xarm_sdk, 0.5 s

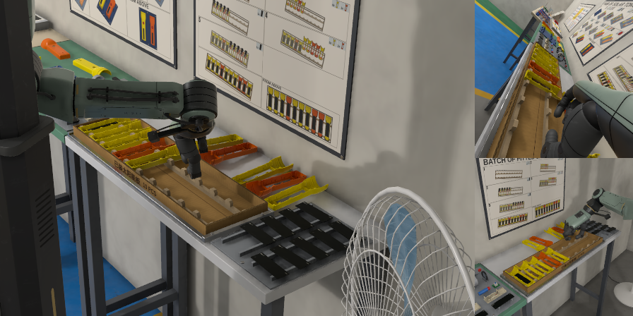R 344 -185 53, 17 -8 -98, 79 61 8, 15, tips 22 32 128, 23 80 131, 8 53 90, -13 49 79. Base. Camera -1048 -806 870, 83 31 -46, 36 -93 2
arm.set_servo_cartesian([344.2, -184.6, 52.7, 175.3, 9.7, 127.2])
arm.set_gripper_position(114)
arm.move_thumb(22.4, 31.9, 128.3)
arm.move_index(23.4, 80.2, 130.6)
arm.move_middle(8.0, 52.6, 89.6)
arm.move_ring(-13.3, 48.7, 79.4)
base.move(0.0, 0.0, 0.0)

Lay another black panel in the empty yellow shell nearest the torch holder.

arm.set_servo_cartesian([271.1, -303.6, 51.0, 175.3, 5.7, 91.2])
arm.move_thumb(22.4, 31.8, 128.4)
arm.move_index(23.5, 79.7, 130.6)
arm.move_middle(8.0, 52.8, 89.1)
arm.move_ring(-13.4, 49.1, 79.4)
base.move(-0.1, 0.0, 0.0)
